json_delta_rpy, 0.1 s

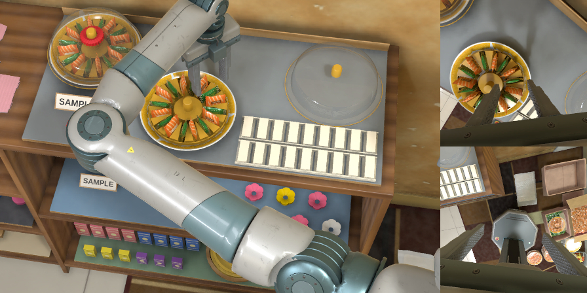R 356 65 1145, 0 0 -100, 0 -100 0, 128. L 451 642 921, 0 -1 -100, 89 -46 0, 60. Base. Camera -352 167 2213, 44 25 -86, 47 -88 -1

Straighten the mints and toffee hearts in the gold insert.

{"left": {"position": {"x": 0.1, "y": 0.6, "z": -0.4}}}
